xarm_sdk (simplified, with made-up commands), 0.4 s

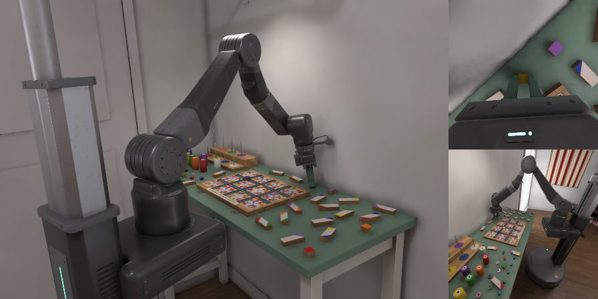R 682 -100 22, 10 -14 -99, -80 -61 0, 21. Base. Camera -456 -707 478, 72 66 -24, 66 -75 -6
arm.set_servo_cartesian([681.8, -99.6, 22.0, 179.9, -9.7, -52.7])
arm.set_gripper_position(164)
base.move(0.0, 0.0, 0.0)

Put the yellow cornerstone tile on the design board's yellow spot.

arm.set_servo_cartesian([675.8, -90.9, 30.4, 179.9, -9.7, -51.0])
arm.set_gripper_position(0)
base.move(0.2, 0.1, 0.0)
